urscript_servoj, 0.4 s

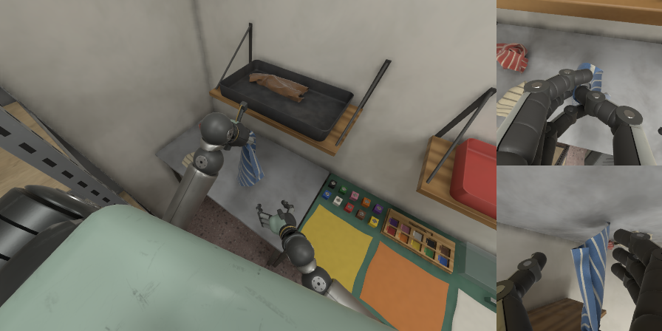R joints 2 29 -65 115 21 -41 -81, 416 47 133, 65 49 -58, -65 75 -10, 80, tips 0 -50 145, 23 48 147, 0 48 146, -23 48 147. L joints 5 10 -10 136 10 -97 84, 541 221 346, 68 1 -74, -11 -99 -12, 0, tips 0 4 142, 23 5 142, 0 -10 150, -23 10 142. Torso joints 838. Base. Head 23 54. Camera 120 28 814, 53 22 -81, 39 -92 0
servoj([0.0390, 0.5101, -1.1389, 2.0111, 0.3650, -0.7096, -1.4092]) # right
rq_move(94) # right
set_thumb([0.000, -0.050, 0.145]) # right
set_index([0.023, 0.048, 0.147]) # right
set_middle([0.000, 0.048, 0.146]) # right
set_ring([-0.023, 0.048, 0.147]) # right
servoj([0.0793, 0.1743, -0.1681, 2.3653, 0.1778, -1.6867, 1.4671]) # left
rq_move(255) # left
set_thumb([0.000, 0.004, 0.142]) # left
set_index([0.023, 0.005, 0.142]) # left
set_middle([0.000, -0.010, 0.150]) # left
set_ring([-0.023, 0.010, 0.142]) # left
set_torso([0.838])
set_base([0.000, 0.000, 0.0000])
set_head([0.3971, 0.9499])

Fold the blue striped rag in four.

rq_move(93) # right
servoj([0.0814, 0.1832, -0.1752, 2.3657, 0.2057, -1.6891, 1.5691]) # left
set_thumb([0.000, -0.008, 0.135]) # left
set_middle([0.000, 0.009, 0.141]) # left
set_head([0.3946, 0.9482])
